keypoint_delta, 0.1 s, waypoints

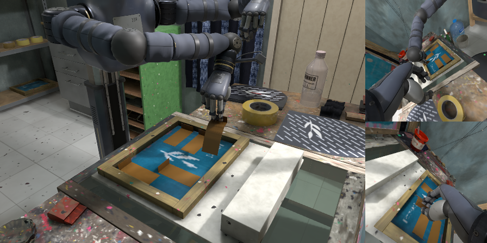R 106 400 756, 0 100 0, -46 0 -89, 0, tips 15 40 124, 23 52 124, 6 51 124, -10 43 56, -22 42 50. L 227 210 995, 0 100 0, 59 0 81, 28, tips 15 -25 124, 24 -68 125, 6 -68 125, -10 -40 66, -21 -39 59. Base. Camera 538, -1 48 88, 100 1 0

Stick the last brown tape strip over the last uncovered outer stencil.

R509542520501501499497501502t500510497i499495498m499495497r500500500l501500501 L500499501502500503497500496t500500500i500499500m500500500r500500499l500500500 B500500500
